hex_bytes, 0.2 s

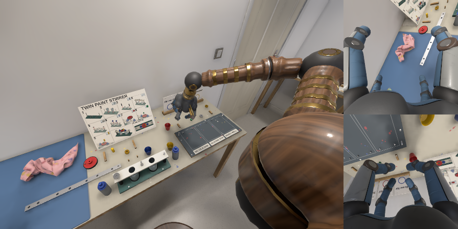R 64 564 614, -12 95 28, -83 -25 50, 49, tips 0 -34 179, 35 0 179, 0 35 179, -35 0 179. L -720 460 117, 15 54 83, 99 -12 -10, 195, tips 0 110 179, 110 0 179, 0 -110 179, -110 0 179. Base. Camera 770, 0 68 73, 100 0 0

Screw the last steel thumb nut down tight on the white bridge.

5CC75E8A67F5812777BFA800800800800800800800800800800800800800800800800800800000800800800800800800800800800800800800800800800
